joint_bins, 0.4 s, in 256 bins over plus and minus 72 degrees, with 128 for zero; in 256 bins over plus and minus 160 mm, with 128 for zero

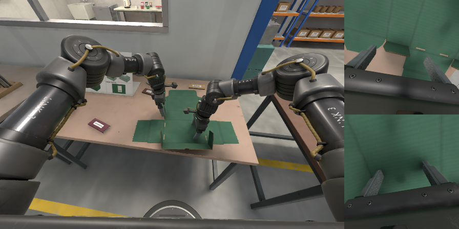R joints 96 17 -125 92 -47 8 -105, 538 -121 16, 0 17 -98, 100 2 0, 89. L joints 101 0 -128 62 -51 28 -110, 650 61 96, 6 -14 -99, -100 -2 -6, 110. Torso joints 713. Base. Head 1 48. Camera 126 2 608, 67 1 -74, 2 -100 0

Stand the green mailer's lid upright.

128 128 128 128 128 128 128 208 127 128 128 127 128 128 128 255 128 128 128 128 128 128
